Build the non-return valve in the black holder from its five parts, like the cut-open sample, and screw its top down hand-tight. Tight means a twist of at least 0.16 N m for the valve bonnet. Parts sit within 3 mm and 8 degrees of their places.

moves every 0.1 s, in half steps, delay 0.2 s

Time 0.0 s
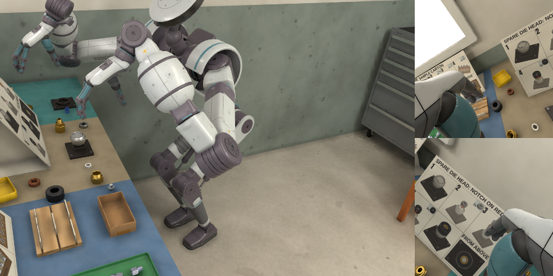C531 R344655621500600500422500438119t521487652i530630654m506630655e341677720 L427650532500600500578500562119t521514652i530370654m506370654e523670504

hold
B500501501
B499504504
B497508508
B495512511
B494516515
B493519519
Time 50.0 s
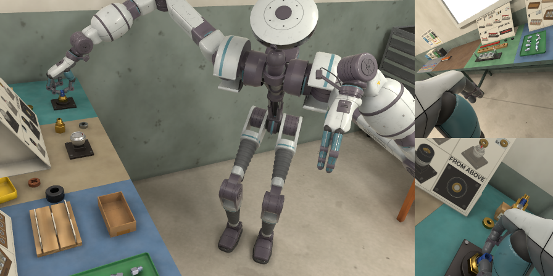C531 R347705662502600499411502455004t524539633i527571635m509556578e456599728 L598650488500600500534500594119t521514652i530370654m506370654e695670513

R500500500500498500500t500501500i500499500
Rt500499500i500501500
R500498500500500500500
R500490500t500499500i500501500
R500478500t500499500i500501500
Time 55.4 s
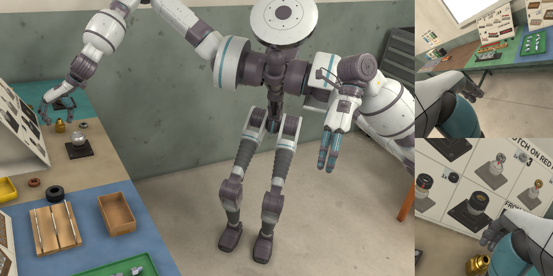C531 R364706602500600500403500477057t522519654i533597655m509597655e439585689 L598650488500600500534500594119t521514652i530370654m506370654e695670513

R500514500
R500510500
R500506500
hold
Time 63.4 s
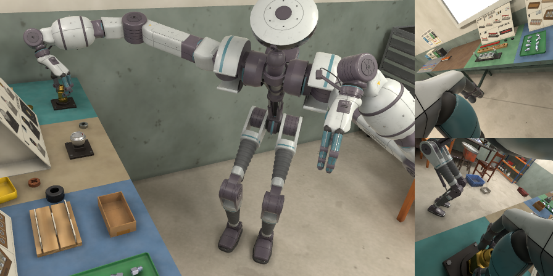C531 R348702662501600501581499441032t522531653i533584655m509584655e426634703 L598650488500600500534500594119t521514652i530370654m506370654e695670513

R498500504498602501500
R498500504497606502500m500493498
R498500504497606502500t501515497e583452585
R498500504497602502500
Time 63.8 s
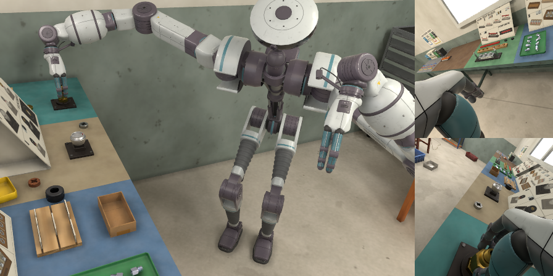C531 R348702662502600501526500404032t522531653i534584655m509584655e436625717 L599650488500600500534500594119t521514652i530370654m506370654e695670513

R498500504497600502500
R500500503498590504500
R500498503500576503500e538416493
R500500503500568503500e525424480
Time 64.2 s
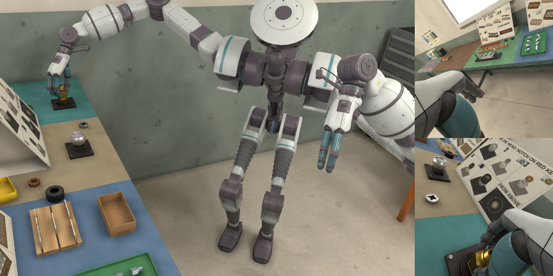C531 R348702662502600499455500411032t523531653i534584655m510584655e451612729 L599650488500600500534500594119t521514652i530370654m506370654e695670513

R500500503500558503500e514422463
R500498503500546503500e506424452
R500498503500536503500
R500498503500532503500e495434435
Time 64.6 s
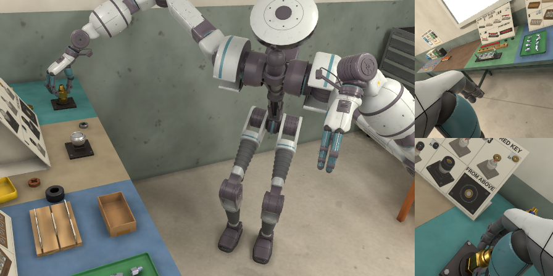C531 R348702662501600499420500440032t523531653i534584655m510584655e456594724 L599650488500600500534500594119t521514652i530370654m506370654e694670513

R498498501500532500500
R500498500500532500500e486434409
R498498501501532502500
R500498500501530502500
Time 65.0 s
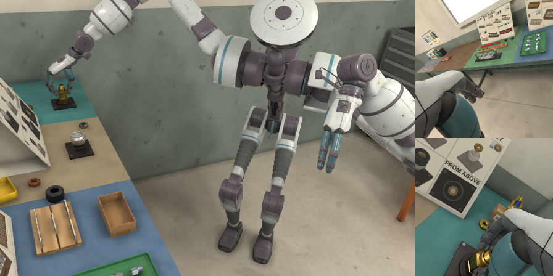C531 R348702662500600498408499462032t523531653i534584655m510584655e455580711 L598650488500600500534500594119t521514652i530370654m506370654e694670513

R500498500501530502500
R499500498500530500500
R498498501503532500500
R500498500501532502500
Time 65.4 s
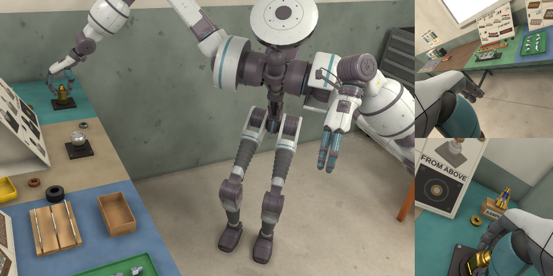C531 R348702662499600498401499483032t522531653i534584655m510584655e452568688 L598650488500600500534500594119t521514652i530370654m506370654e694670513

R499498498501530502500
R499498498500530500500
R500498500500530500500
R498498501501530502500
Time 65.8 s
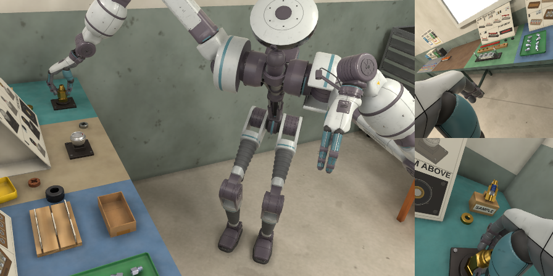C531 R348702662499600499400499506032t522530654i533583655m510584655e449562663 L598650488500600500534500594119t521514652i530370654m506370654e694670513

R500498500503530500500
R500498500503532500500
R500498500501532502500
R500498500500530500500
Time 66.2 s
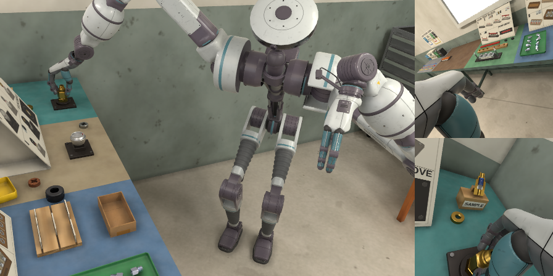C531 R348702662499600499404499528032t522530654i533583655m510583655e448563643 L598650488500600500534500594119t521514652i530370654m506370654e695670513

R500498500500530500500e498512453
R500498500500532500500e500506477
R500498503501540502500e499506483
R500498503501546502500
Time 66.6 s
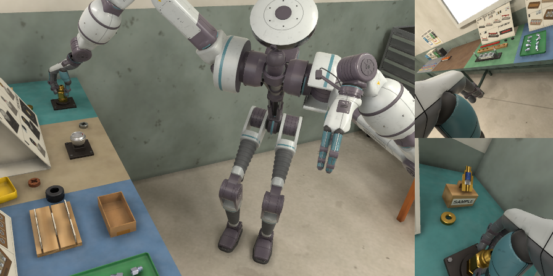C531 R348702662499600499412500547032t522531653i533583655m510584655e448566628 L598650488500600500534500594119t521514652i530370654m506370654e695670513

R500498500501542502500
R500498500500540500500e495508494
R500498500500548500500e490510503
R498498501500570500500e479520506
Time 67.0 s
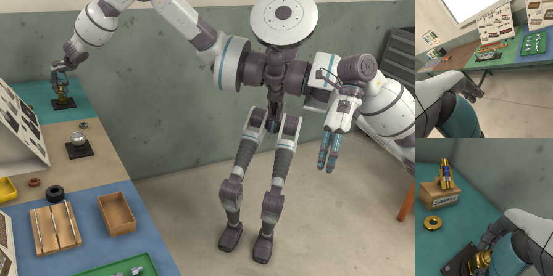C531 R348702662498600500430499572032t522530654i533583655m509583655e447567625 L598650488500600500534500594119t521514652i530370654m506370654e695670513

R500500500500590500500e464532531
R500500500502600499500e452540574
R500500500502596499500e446548596
R500500500499560498500
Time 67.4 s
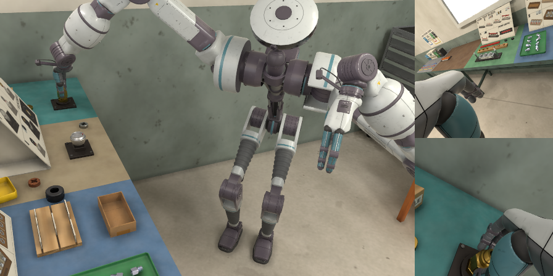C531 R348702662498600501487499599032t522530654i533583655m509583655e440573632 L598650488500600500534500594119t521514652i530370654m506370654e695670513

R500498500499522498500
hold
hold
R500500500t501512497i499494498m499494498e499500518
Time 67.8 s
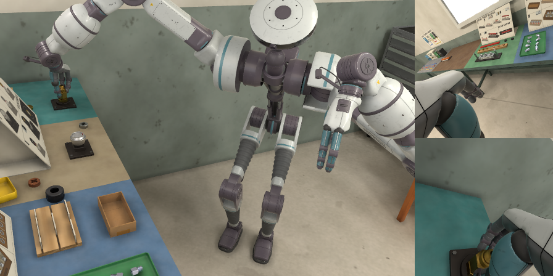C531 R348702662499600501514499599032t521530654i533583655m509583655e436577640 L598650488500600500534500594119t521514652i530370654m506370654e695670513

Rt500504499i500498499m500498499e498500527
R501500502499496498500t500499500i500501500m500501500
R500500500500490500500e503494523
R500500500500478500500t500499500i500501500m500501500e509486521
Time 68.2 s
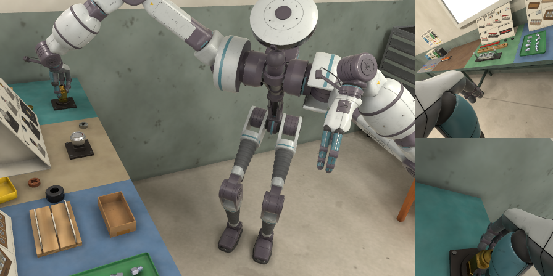C531 R348702663499600501514499599034t521529653i534584654m509584655e436578643 L598650488500600500534500594119t521514652i530370654m506370654e695670513

R500500500500460500500i500501500m500501500
R501500502500432500500t500497500i500503500m500503500
R501498502500406500500t500494500i500506500m500507500
R503498500497392500500t500492500i500508500m500508500e547446534
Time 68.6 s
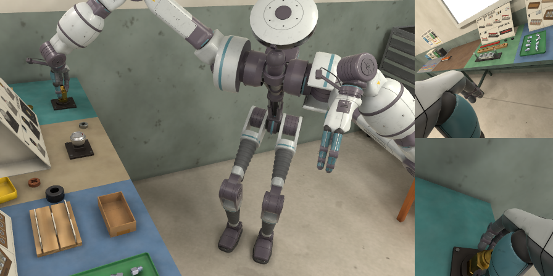C531 R348702662499600501491499600037t522528654i534585655m509585655e437575647 L598650488500600500534500594119t521514652i530370654m506370654e695670513

R501498502497390500500t499494499
R500498500498390501500t500499500
R500500500498392501500t500502500
R504502499499396498500
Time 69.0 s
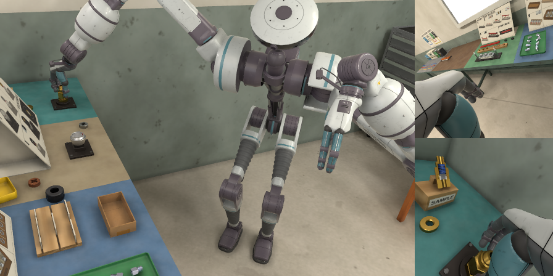C531 R347702663500600500424499565053t521520653i533593655m509594655e446565654 L599650488500600500534500594119t521514652i530370654m506370654e695670513

R504502499499402498500
R501500502497400500500
R500500503496396498500
R500500503499392498500
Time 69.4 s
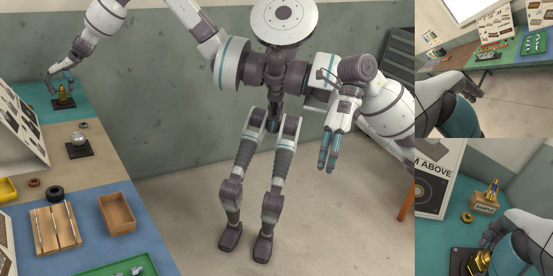C531 R348702662500600501400500495051t522522653i534594655m509594655e450563666 L599650488500600500534500594119t521514652i530370654m506370654e695670513

R500500500499390498500
R502502499498390497500
R501502502498392497500
R501502504498392497500
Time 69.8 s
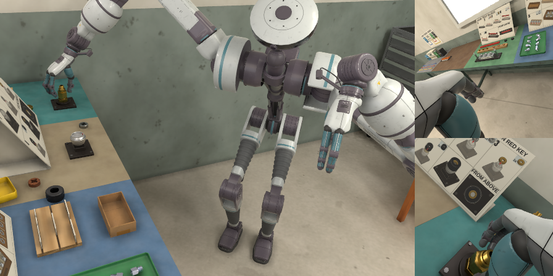C531 R348701662500600501433500425051t522522653i533594655m509594655e446570678 L598650488500600500534500594119t521514652i530370654m506370654e695670513

R501502502498390497500
R501502502500390497500
R500502500500392497500
R500500500502392496500
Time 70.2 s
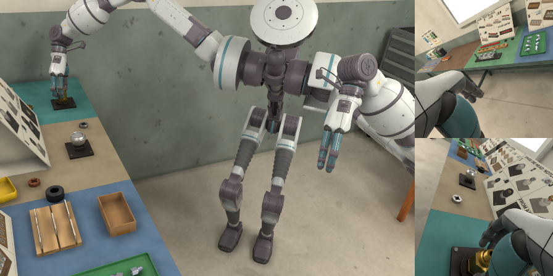C531 R348702662499600500507500400051t522522653i533594655m509594655e436585683 L598650488500600500534500594119t521514652i530370654m506370654e695670513

R501500502502392496500
R501500502502422496500
R500500500500466497500
hold
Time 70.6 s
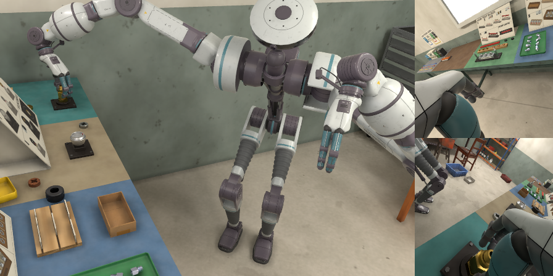C531 R348702662500600500578500437051t522522653i533594655m509594655e425604678 L598650488500600500534500594119t521514652i530370654m506370654e695670513

hold
Rt500501500i500499500m500499500
R500502500t500505500i500496500m500495500
R498504501500502500500t500508500i500492500m500492500
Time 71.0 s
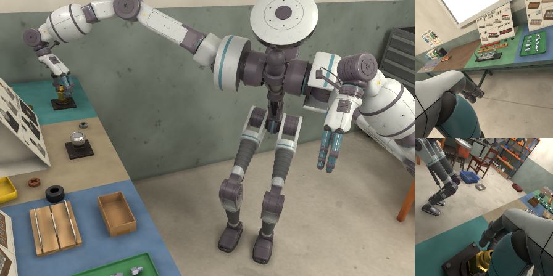C531 R348701662500600500579500439051t522522653i534594655m509594655e425605678 L599650488500600500534500594119t521514652i530370654m506370654e695670513

R498504501500504500500t500510500i500490500m500490500
R500502500500506500500t500510500m500494500
R500500500500510500500t500499500i500498500m500499500
R500500500500520500500t500504498i500498499m500497498
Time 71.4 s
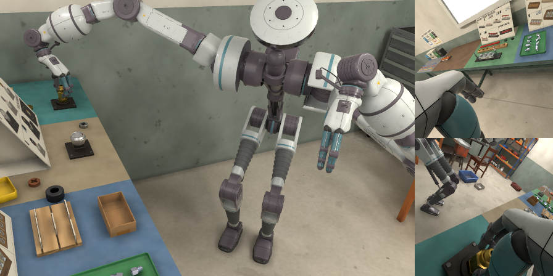C531 R348702662500600500578500438035t522530654i534585655m509585655e424605678 L598650488500600500534500594119t521514652i530370654m506370654e695670513

R499500498500534500500t501511497i499495498m499494497
R499500498500554500500t502516496i499493498m499492497
R498498501501572502500
R498498501500588503500
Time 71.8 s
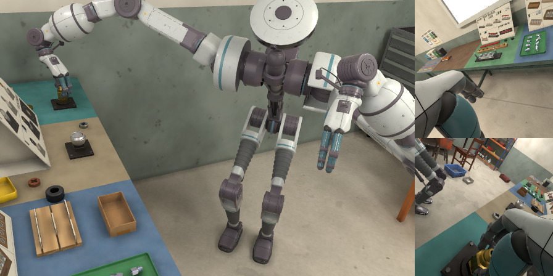C531 R348702662501600500565500424033t522530653i534584654m509584654e426603680 L598650488500600500534500594119t521514652i530370654m506370654e695670513

R498498501500598503500
R498498501498600501500t500514497
R498498501500600503500
R498498501500600503500e551422487
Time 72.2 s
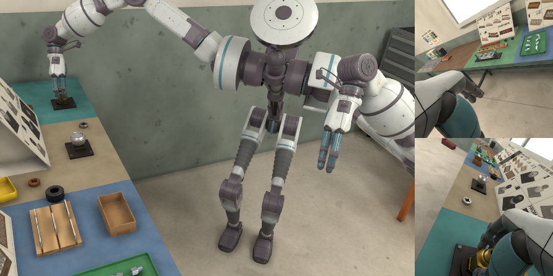C531 R348702662501600500505500400032t522531653i534584654m509584654e433590683 L599650488500600500534500594119t521514652i530370654m506370654e695670513

R498498501500602503500
R498498501501602502500
R498498501501600502500
R498498501502598503500
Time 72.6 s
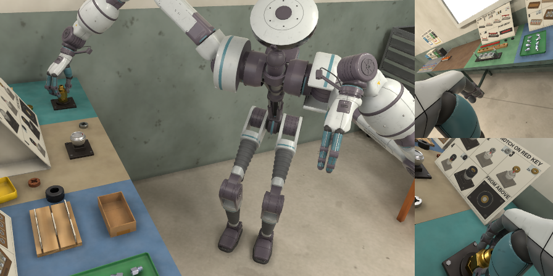C531 R348702662501600499435500424033t522531653i534584654m509584654e443575681 L599650488500600500534500594119t521514652i530370654m506370654e695670513

R500498500502598503500
R501500502502594503500
R500498500501586502500
R498498501503584500500e496492447
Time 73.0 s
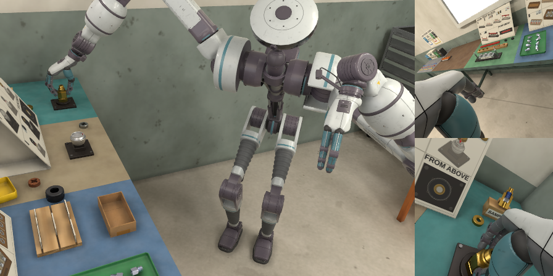C531 R348702662501600498401500487033t522531653i534584654m509584654e449565673 L599650488500600500534500594119t521514652i530370654m506370654e694670513

R497500500503586500500e490504472
R500500500503588500500
R498498501503592500500
R500498500503598500500
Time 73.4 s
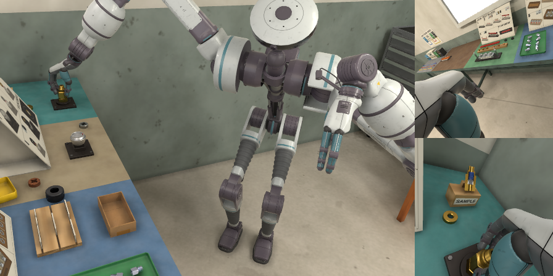C531 R348702662500600498413501549032t522531653i534584654m509584654e449563664 L598650488500600500534500594119t521514652i530370654m506370654e694670513

R499500498502600499500
R499500498502600499500e456548458
R498500501502600499500
R498500501502584499500
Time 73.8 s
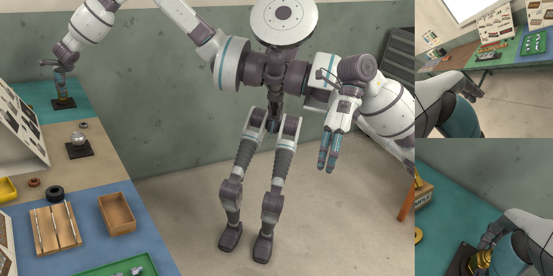C531 R348702662499600499467501594033t522531653i534584654m509584654e443569655 L598650488500600500534500594119t521514652i530370654m506370654e695670513

R497500500502546499500
hold
hold
R501498502
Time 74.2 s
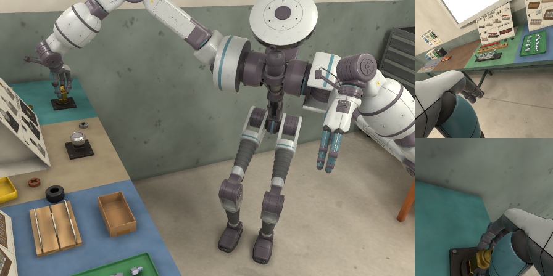C531 R348702662499600500515500599032t522531653i534584654m509584654e435578650 L598650488500600500534500594119t521514652i530370654m506370654e695670513

hold
Rt500507499i499496499m500496499
Rt499500500i500499500m500499500
R500498500500498500500t500499500i500501500m500501500
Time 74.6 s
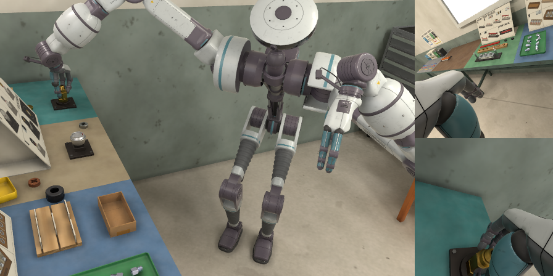C531 R348702662499600500514500599033t522531653i534584654m509584654e435578650 L598650488500600500534500594119t521514652i530370654m506370654e695670513

R500498500500494500500
R500498500500484500500i500501500m500501500
R500498500500470500500t500500499i500502500m500502500
R501500502500446500500t500496500i500505500m500505500e526466507
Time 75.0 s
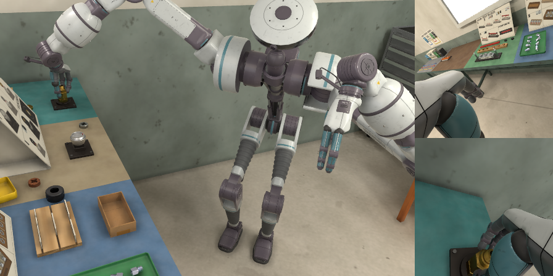C531 R348702662499600500511500599036t522529653i534585654m509585654e435578650 L598650488500600500534500594119t521514652i530370654m506370654e695670513

R500500503500418500500t499492500i500507500m500508500
R500498500500398500500t499492500
R502498499498390501500i500503500e545450538
R502498499498390501500t500499500
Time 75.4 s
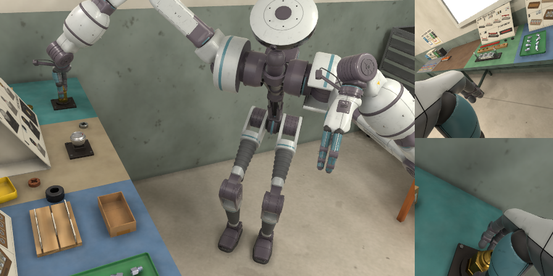C531 R348702663500600500465500594048t522523653i534592654m509592654e440572653 L598650488500600500534500594119t521514652i530370654m506370654e695670513

R500498500498392501500t500502500
R502502499497392500500
R502502499497390500500
R500500500498390501500
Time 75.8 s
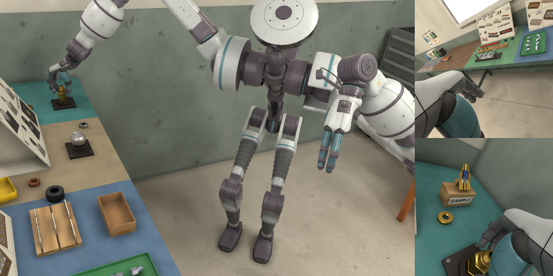C531 R348702663500600500408500540052t521521653i534593654m509594654e448564662 L599650488500600500534500594119t521514652i530370654m506370654e695670513

R498498501498390501500
R500500500497390500500
R500502500498392497500
R501502502498392497500
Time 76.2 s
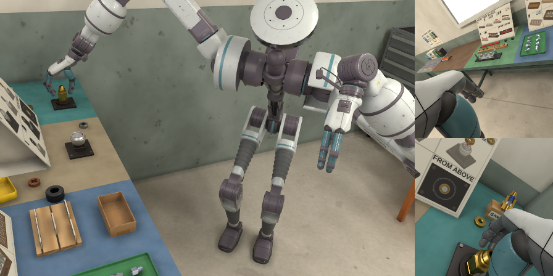C531 R348702662499600501408500462051t522522653i534593654m509594654e449565672 L599650488500600500534500594119t521514652i530370654m506370654e695670513

R501502502498390497500
R501502502498390497500
R500502500500392497500
R500502500500392497500
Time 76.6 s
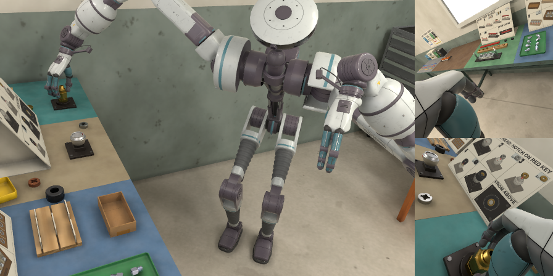C531 R348702662499600500463500407051t521522653i534593654m509594654e441576677 L598650488500600500534500594119t521514652i530370654m506370654e695670513

R500500500500390497500e446588489
R500502500499390496500
R500502500502392496500
R498502501502416496500
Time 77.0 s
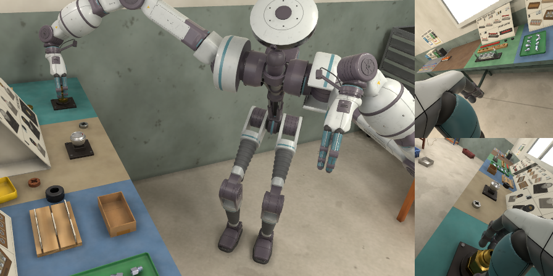C531 R348702662499600500541501409051t522522653i534593654m509594654e431592679 L598650488500600500534500594119t521514652i530370654m506370654e695670513

R498500501500458497500
hold
hold
hold
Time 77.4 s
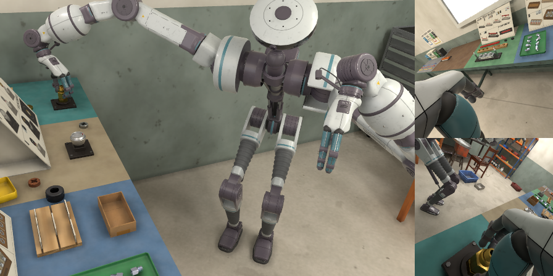C531 R348702662500600500579500439051t521522653i534593654m509594654e424604675 L598650488500600500534500594119t521514652i530370654m506370654e694670513

Rt500503500i500497500m500497500
Rt500507500i500493500m500493500
R500500500500502500500t500509500i500491500m500490500
R500500500500504500500t500510500i500490500m500489500
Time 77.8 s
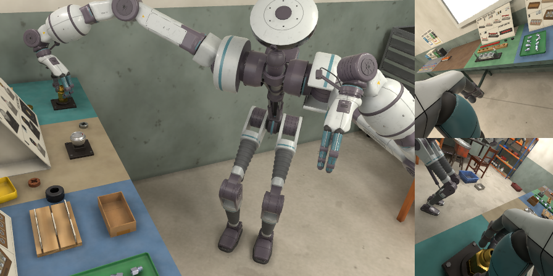C531 R348702662500600500579500438048t522524653i534591654m509592654e424604675 L598650488500600500534500594119t521514652i530370654m506370654e695670513

R500498500500506500500t500508500i500495500m500495500
R500500500501508502500t500500499i499500500m500499499
R500500500500520500500t501506498i499498499m500497498
R500500500500534500500t502512497i499494498m500494497
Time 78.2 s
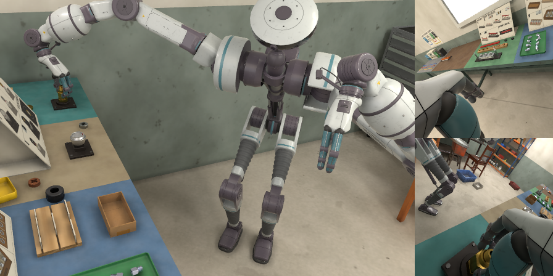C531 R348702662500600500577500436034t521530654i534584655m509585655e424604675 L599650488500600500534500594119t521514652i530370654m506370654e695670513

R500500500500554500500t502513497
R500498500501574502500t501514497i499493498m500492497
R498498501500588503500m500492498e536434513
R498498501498596501500
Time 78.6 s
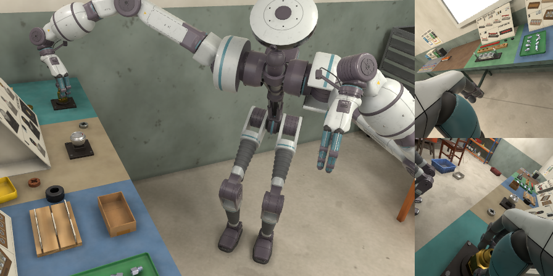C531 R348703662501600501554500416033t522531652i534584654m509584654e426600677 L598650488500600500534500594119t521514652i530370654m506370654e695670513

R498498501498600501500
R498498501500602503500
R498498501500602503500
R498498501500602503500
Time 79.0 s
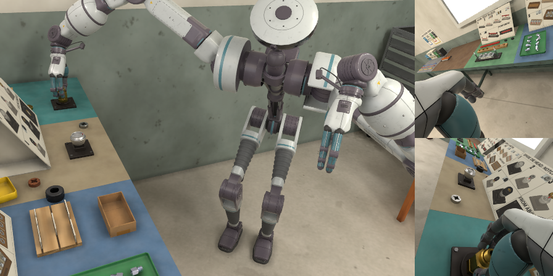C531 R348703662501600500477500403033t522531653i533584654m510584654e437582678 L598650488500600500534500594119t521514652i530370654m506370654e695670513

R498498501501602502500
R498498501501600502500
R500498500502600503500
R501498502502600503500
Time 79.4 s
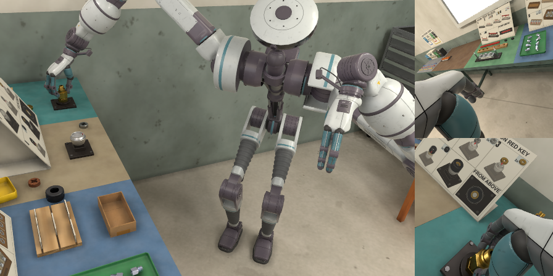C531 R348702662502600499422501437033t522530653i533584654m510584654e444571675 L599650488500600500534500594119t521514652i530370654m506370654e695670513

R501500502501600502500
R498498501501600502500
R500498500503600500500e494496454
R500498500503600500500
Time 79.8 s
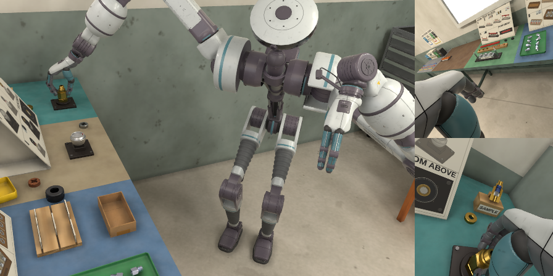C531 R348702662500600498400500506033t522530653i533584654m510584654e449564670 L599650488500600500534500594119t521514652i530370654m506370654e694670513

R499500498503600500500
R499500498503600500500
R499498498503600500500
R499498498502600499500e457546452
